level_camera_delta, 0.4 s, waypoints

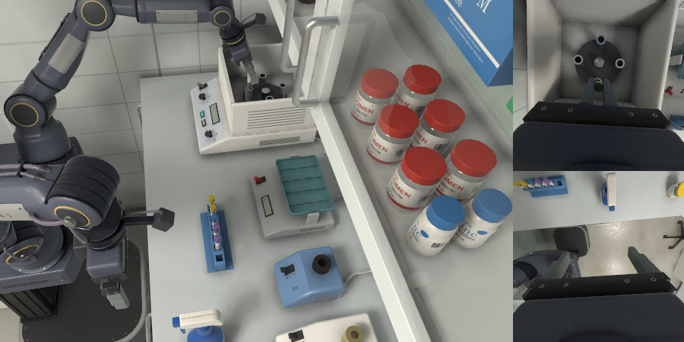R -187 662 294, 0 100 0, 20 0 -98, 110. L 28 832 1022, 38 92 8, 19 0 -98, 15. Camera 1929, 4 80 60, 100 -6 0

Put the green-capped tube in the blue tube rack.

R500500500500500500500 L484412480500502500495
